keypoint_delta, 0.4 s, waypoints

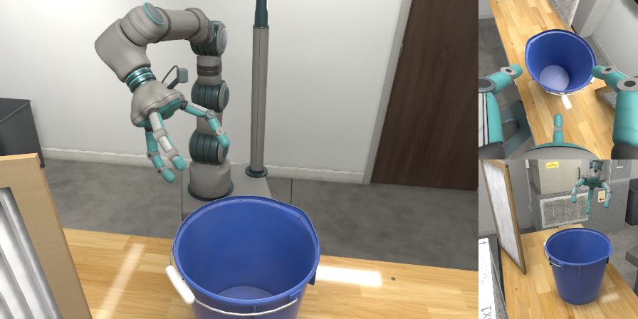R -102 426 668, 53 70 -48, -79 21 -58, 144, tips 0 -85 179, 69 40 179, -69 40 179. Camera 810, 0 54 84, 100 0 0

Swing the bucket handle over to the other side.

R517502454490505449442527535t500502500i503501499m497501499
